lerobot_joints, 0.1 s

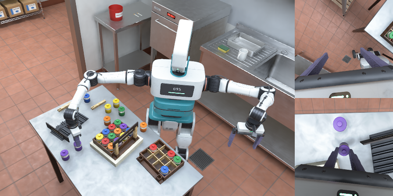R joints 87 86 -92 80 -90 85 -132, 390 -600 71, 0 -1 -100, -81 -59 0, 42. L joints 116 66 -96 98 103 -106 32, 433 378 249, 0 0 -100, -1 -100 0, 128. Torso joints 397. Base. Camera 1325 -121 1406, -72 -4 -69, -9 100 4
{"right_j1.pos": 87.0, "right_j2.pos": 85.5, "right_j3.pos": -92.5, "right_j4.pos": 79.8, "right_j5.pos": -89.6, "right_j6.pos": 84.5, "right_j7.pos": -132.0, "right_grip.pos": 32, "left_j1.pos": 115.8, "left_j2.pos": 66.3, "left_j3.pos": -96.2, "left_j4.pos": 97.7, "left_j5.pos": 102.8, "left_j6.pos": -105.7, "left_j7.pos": 32.1, "left_grip.pos": 100, "t1.pos": 396.9, "forward.pos": 0.0, "left.pos": 0.0, "turn_left.pos": 0.0}

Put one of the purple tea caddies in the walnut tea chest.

{"right_j1.pos": 87.0, "right_j2.pos": 85.5, "right_j3.pos": -92.4, "right_j4.pos": 79.6, "right_j5.pos": -89.5, "right_j6.pos": 84.7, "right_j7.pos": -132.1, "right_grip.pos": 1, "left_j1.pos": 115.8, "left_j2.pos": 66.3, "left_j3.pos": -96.2, "left_j4.pos": 97.7, "left_j5.pos": 102.8, "left_j6.pos": -105.7, "left_j7.pos": 32.1, "left_grip.pos": 100, "t1.pos": 396.9, "forward.pos": 0.0, "left.pos": 0.0, "turn_left.pos": 0.0}
